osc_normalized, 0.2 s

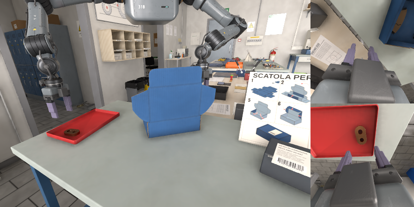R 329 -506 119, 0 0 -100, 89 -46 0, 70. L 300 210 142, 9 -1 -100, -1 -100 1, 40. Base. Camera 1039 -203 377, -92 18 -35, 20 98 -4

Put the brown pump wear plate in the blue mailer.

[0.024, 0.051, -0.116, 0.002, -0.001, 0.016, -0.43, 0.000, 0.000, 0.000, 0.000, 0.000, 0.000, 0.15, 0.000, 0.000, 0.000]
